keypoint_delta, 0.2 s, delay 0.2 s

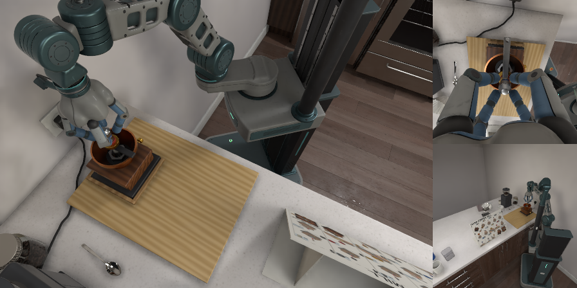R -268 567 363, 0 100 0, 92 0 40, 35, tips 0 -27 157, 27 0 157, 0 27 157, -27 0 157. Base. Camera 1699, 0 87 50, 100 -1 0

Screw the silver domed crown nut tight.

R500500500505500499494500501t500502500i498500500m500498500r502500500 B500500500
